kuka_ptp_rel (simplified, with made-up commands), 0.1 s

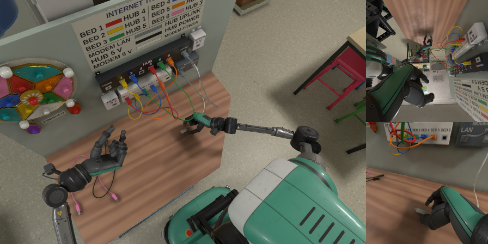R joints 40 54 -51 118 33 -37 70, 522 -74 34, 12 59 -80, 98 3 17, 16, tips 15 25 124, 15 69 126, 6 43 74, -10 41 66, -22 39 60. L joints 106 82 -72 98 -22 68 -29, 511 239 439, 50 -80 32, 29 51 81, 17, tips 15 -25 125, 16 -69 125, 6 -43 74, -10 -40 66, -21 -39 60. Torso joints 193. Base. Camera 238 261 1099, 28 -29 -92, -55 -83 9

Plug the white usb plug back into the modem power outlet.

R: PTP_REL {A1 -0.31, A2 -0.43, A3 -0.29, A4 -0.75, A5 -0.10, A6 0.92, A7 -0.33}
R: GRIP(16.6)
L: GRIP(16.9)
